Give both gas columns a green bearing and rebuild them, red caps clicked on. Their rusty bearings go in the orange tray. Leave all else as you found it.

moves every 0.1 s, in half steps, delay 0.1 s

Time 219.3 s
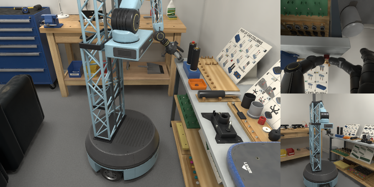C533 R587667637573568500499500600010t500481658i530608669m500514660r470608669e517506649

hold
R500502500
R499502498
R499504498
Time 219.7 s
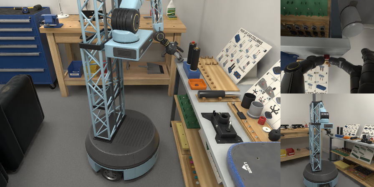C533 R587668637573568500499500600010t500481658i530610668m500514660r470610668e517507650

hold
R500502500
R500500500
hold
hold
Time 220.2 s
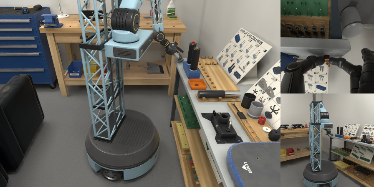C533 R587668637573568500499500600011t500481658i530610668m500514660r470610668e517507650

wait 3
Rt500501499m500498499
Rt500501500m500499500
Rt500499500m500501500
hold
Rt500498500m500502500
Rt500496500i500506496m500505500r500506496
Rt500493499i500510493m500508500r500510493
Rt500495499i500511491m500507500r500511491
Ri500509493m500505500r500509493
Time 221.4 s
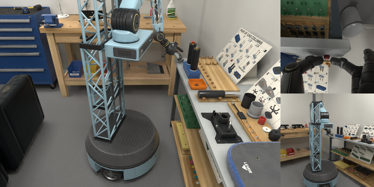C533 R587668637573568500499500600023t500475658i530618662m500521660r470618662e518507650

Rt500499500i500506495r500506495
hold
hold
Ri500502498r500502498
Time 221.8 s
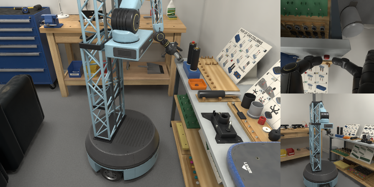C533 R587668637573568500499500600026t500474658i530622659m500524660r470622660e518507650

hold
Ri500504496
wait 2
R502494499501500504500i500504496
R502488499502500512500
R503486498501500520500
R502490499500500528500
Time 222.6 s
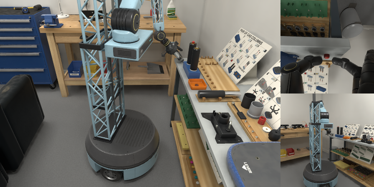C533 R587667637569572500500500600026t500474658i530622659m500524660r470622659e520502645

R503490500502500534500
R504492499501500537500
R506494498501500540500
R504496499501500543500
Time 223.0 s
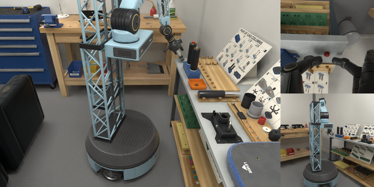C533 R587666637550587500499500600026t500474658i530622659m500524660r470622659e527492634

R507496499501500543500
R504498499501500543500
R506500501501500540500
R504502499501500537500
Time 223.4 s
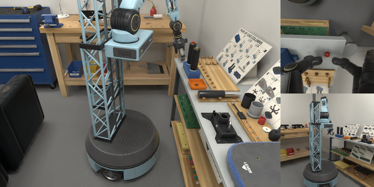C533 R587665637526597500499501600026t500474658i530622659m500524660r470622659e531490629

R504502499502500534500
R504502499501500527500
R502502499501502517500
hold
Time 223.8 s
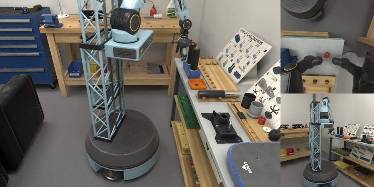C533 R588666637503600500499500600026t500474658i530622659m500524660r470622659e538492626

hold
R497504500t500502500i500503497m500498500
R494510502t500501500
R495514504t500503499i500500499m500496498r500500499
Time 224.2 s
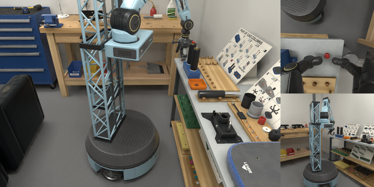C533 R588666637500600500500500600026t500474658i530622660m500523660r470622659e540492625

R498514501t500502500i500503497m500498500r500503497
Ri500503497m500498499r500502498
Rt500500501i500506495m500500501r500505495
R500500500t500500499m500499500r500504496
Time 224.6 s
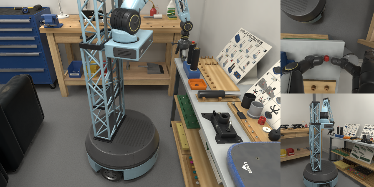C533 R587669637500600500500500600020t500477658i530619662m500520659r470620661e541494626

Rt500501500m500500501r500503497
Rr500503497
Rr500503497
Rt500503500m500497500r500506495
Rt500505500m500495500
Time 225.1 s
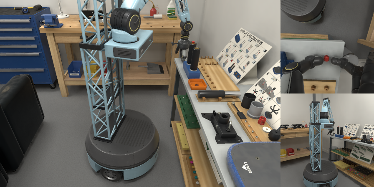C533 R587669637500600500500500600020t500477658i530624657m500520660r470618663e541494626

Rm500495500
Rt500504500m500495500r500503497
Rt500503500m500495500
Rt500499500m500498499
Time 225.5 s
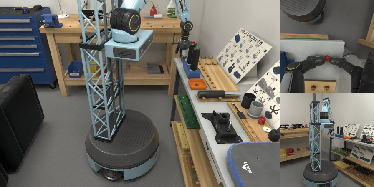C533 R587669637500600500500500600011t500482658i530624657m500516660r470624658e541494626

Rt500501498i500497503m500496497r500499501
Ri500493506r500495504
Rt500503498i500491508m500495498r500493505
Ri500492506r500493505
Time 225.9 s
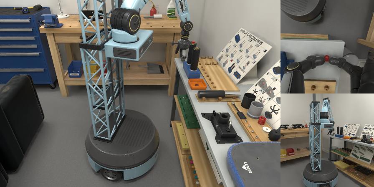C533 R587669637500600500500500600010t500481657i530620661m500514660r470619662e541494626

Ri500493505r500492506
Ri500496503r500492505
Rr500492505
R499492498e490496503
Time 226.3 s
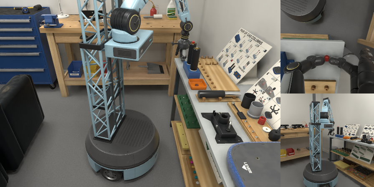C533 R587669637500600500500500600010t500481658i530609670m500514660r470610668e541494626

R499476498r500495503
R495460497
R490448487
R480440472
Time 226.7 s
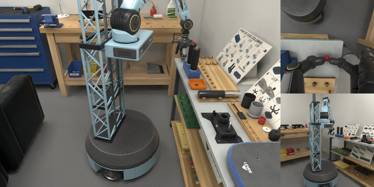C533 R586663637500600500500500600010t500481658i530610669m500514660r470603673e536489624

R468428454
R463420440e446430451
R465420433e442430446
R468422431498496501500e447434440
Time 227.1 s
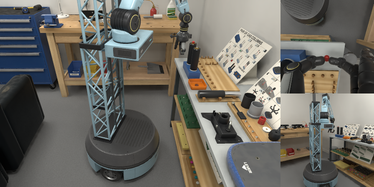C533 R580647626500600501499499600010t500481658i530610669m500514660r470602673e526474612

R474424426498490501500e449438433
R482424422498478501500e453442425
R489426419498466501500e458448418
R497428416498456501500
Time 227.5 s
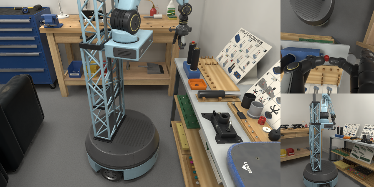C533 R576631611500600501488499599010t500481658i530610669m500514660r470602673e517461595

R506430414497450500500
R513434413497446500500
R524440412496444501500
R536446410496444501500
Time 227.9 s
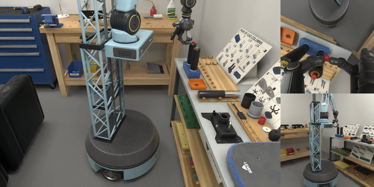C533 R577617593500600501452499588010t500481658i530610669m500514660r470602673e511453576

R547452411498446501500
R554464417498452501500e512498473
R558480426497460500500
R550498447497472500500
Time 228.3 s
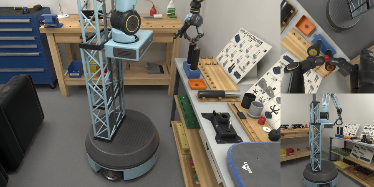C533 R588608575500600501423499564010t500481658i530610669m500514660r470602673e512452568

R534512468497484500500
R516514485497492500500
hold
hold
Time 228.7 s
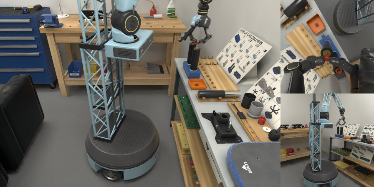C533 R594609569499600500416500554010t500481658i530610669m500514660r470602673e518454569

hold
R501508502
R501516504
R500520503
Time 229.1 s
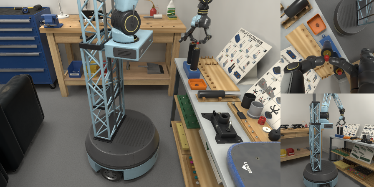C533 R594610569500600500416500555010t500481658i530610669m500514660r470602673e519454570

R498520501
R500520500
R500520500
R500512500
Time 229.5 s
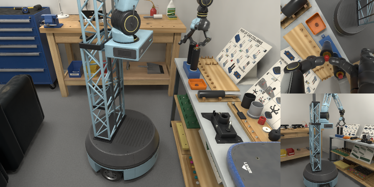C533 R594615570500600499416500555010t500481658i530610669m500514660r470602673e522456571

R500502500502500499500
hold
hold
Rt500504498i500501499m500494497r500498500
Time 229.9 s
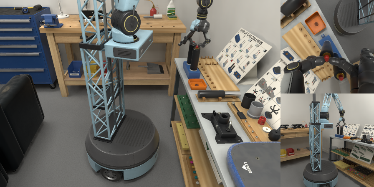C533 R594616570500600500416500555010t500481658i530610669m500514660r470602673e522456571

R499500498t500505498i500499500m500493497r500497501
R499502498r500496502
Ri500501499m500492496r500496502
Rt500505498i500503498r500496502
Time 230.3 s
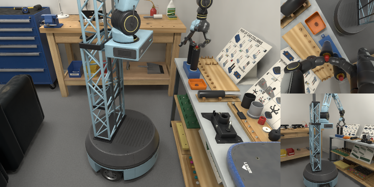C533 R594616570500600500416500555010t500481658i530604673m500514660r470599674e522456571

Rr500497501
R500502500r500498501
R500504500
R500504500
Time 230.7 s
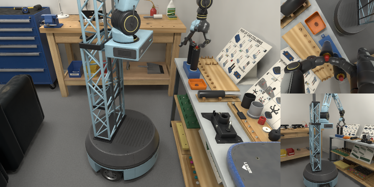C533 R594616570500600500416500555010t500481658i530604673m500514660r470595676e523456571

R500504500
hold
hold
R497500500
R497498500
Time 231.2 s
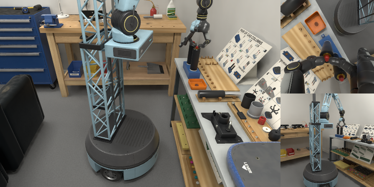C533 R594617570500600500416500555010t500481658i530604673m500514660r470595676e523456571

R500496500
R500494500
Rt500506497
hold
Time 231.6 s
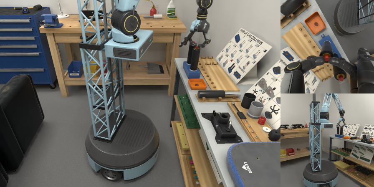C533 R594616570500600500416500555009t500482658i530604673m500514660r470595676e522456571

hold
Rt500503498i500502499m500496498
Rt500499500i500501500m500499500
Rm500501500
hold
Rt500498500m500502500
